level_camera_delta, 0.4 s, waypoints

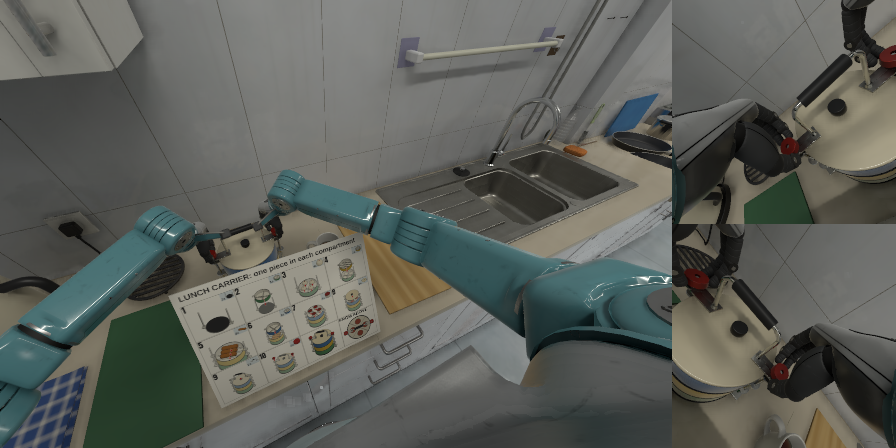R -176 498 476, 1 100 0, -63 0 78, 26, tips 15 26 124, 24 67 125, 7 68 125. L -333 499 388, 1 100 0, 47 -1 -88, 25, tips 17 -28 124, 24 -68 125, 6 -67 125. Base. Head -26 45. Camera 684, 0 70 71, 100 0 0

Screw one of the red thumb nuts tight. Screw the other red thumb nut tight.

R500498502499432501498t500501501i500500501m500498500 L501499501501414501499t498502501i500503501m500504501 E500500
